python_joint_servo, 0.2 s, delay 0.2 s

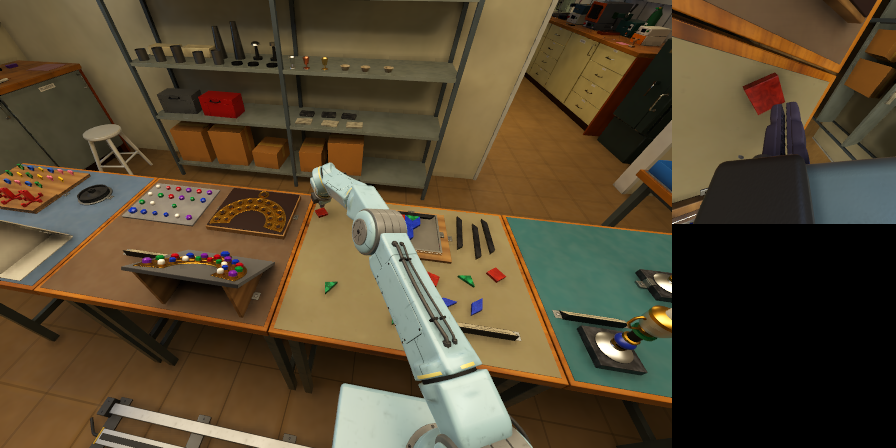R joints -24 76 19 34 -38 54 -104, 769 382 47, 38 20 -90, 72 54 43, 3. Torso joints 533. Base. Camera 20 198 703, 70 12 -71, 17 -99 0
arm.servo_j([-0.411, 1.331, 0.332, 0.585, -0.657, 0.945, -1.807])
arm.gripper.move(0.003)
torso.move(0.533)
base.move(0.000, 0.000, 0.000)

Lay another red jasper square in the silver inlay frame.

arm.servo_j([-0.412, 1.350, 0.331, 0.585, -0.655, 0.922, -1.797])
arm.gripper.move(0.007)
